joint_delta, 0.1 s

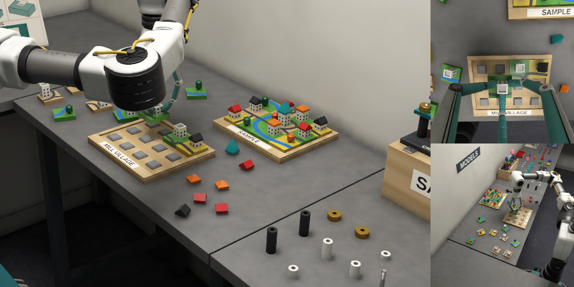R joints 99 67 -81 111 -85 100 -15, 459 -281 100, 0 0 -100, -52 -85 0, 21, tips 0 -17 199, 16 9 199, -13 8 199. Torso joints 277. Base. Camera -401 -1537 833, 56 67 -48, 77 -63 1

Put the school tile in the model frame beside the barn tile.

R487587505502488500405485t500506498i494495498m505497498 B500500500
